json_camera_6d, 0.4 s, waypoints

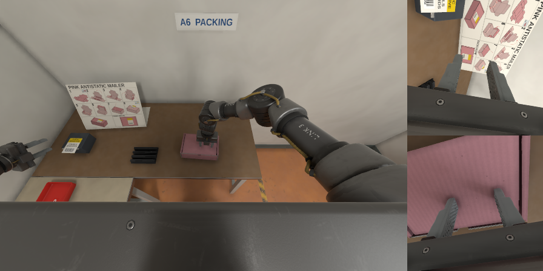R 16 56 831, -3 52 85, 100 9 -1, 56. L -734 46 648, 14 -42 90, 1 -90 -43, 38. Base. Head 0 58. Camera 1618, 0 -53 -85
{"right": {"position": [0.016, 0.056, 0.831], "rotation": [0.084, -0.846, 0.526, 0.996, 0.089, -0.015], "gripper": 0.056}, "left": {"position": [-0.734, 0.046, 0.648], "rotation": [-0.990, -0.065, 0.121, 0.007, -0.904, -0.427], "gripper": 0.038}, "base": [0.000, 0.000, 0.000], "head": [0.002, 1.010]}

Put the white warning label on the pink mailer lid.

{"right": {"position": [0.016, 0.056, 0.831], "rotation": [0.084, -0.846, 0.526, 0.996, 0.089, -0.015], "gripper": 0.056}, "left": {"position": [-0.773, 0.043, 0.643], "rotation": [-0.995, -0.038, 0.088, -0.004, -0.900, -0.436], "gripper": 0.038}, "base": [0.000, 0.000, 0.000], "head": [0.002, 1.010]}
